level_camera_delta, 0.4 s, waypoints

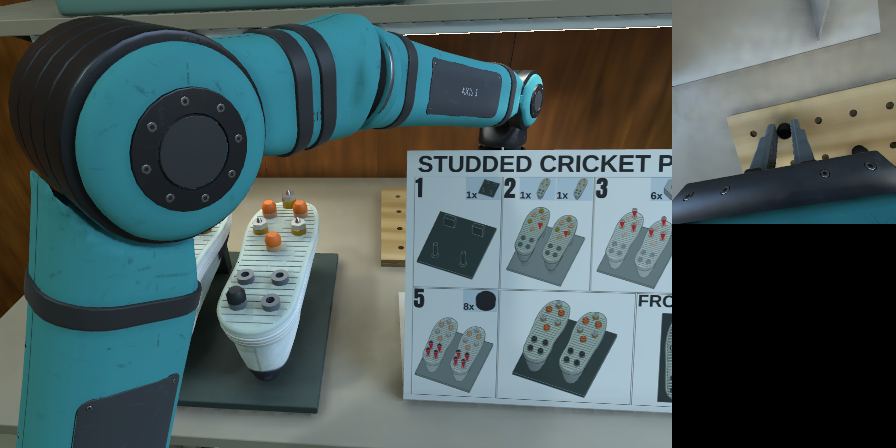R 243 433 597, -2 98 -21, -100 0 9, 19. Base. Camera 478, -3 55 83, 100 5 0

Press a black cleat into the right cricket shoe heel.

R367468472492504489489 B500500500
